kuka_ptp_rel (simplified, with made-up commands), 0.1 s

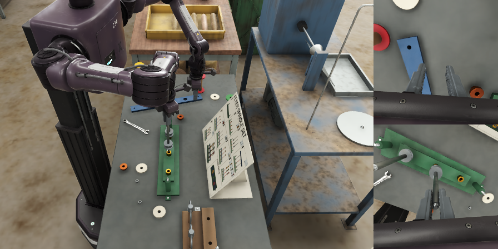R joints 96 8 -111 114 -69 -2 -33, 320 15 247, 0 0 -100, 73 -68 0, 11. L joints 70 72 -118 96 -43 -11 -52, 342 405 71, 0 0 -100, 29 -96 0, 34. Torso joints 870. Base. Camera 621 -809 1124, -18 67 -72, 96 27 2

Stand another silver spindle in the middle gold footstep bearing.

R: PTP_REL {A1 -0.53, A2 -0.03, A3 -0.58, A4 -0.40, A5 0.45, A6 -0.58, A7 -0.42}
R: GRIP(0.0)
L: PTP_REL {A1 0.01, A2 0.02, A3 0.00, A4 0.05, A5 -0.01, A6 -0.04, A7 0.02}
